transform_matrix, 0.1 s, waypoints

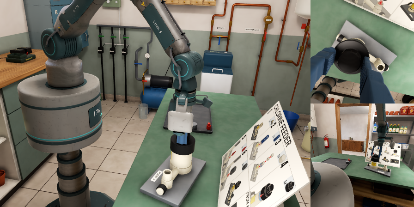R 563 -264 949, 1 0 -100, -6 -100 0, 57. Camera 576 -982 1386, -13 91 -40, 99 16 3
matrix: 0.998 -0.056 0.011 0.563 -0.056 -0.998 0.000 -0.264 0.011 -0.001 -1.000 0.949; gripper: 0.057

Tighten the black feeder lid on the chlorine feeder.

matrix: 0.963 0.269 0.010 0.570 0.269 -0.963 0.001 -0.263 0.009 0.002 -1.000 0.949
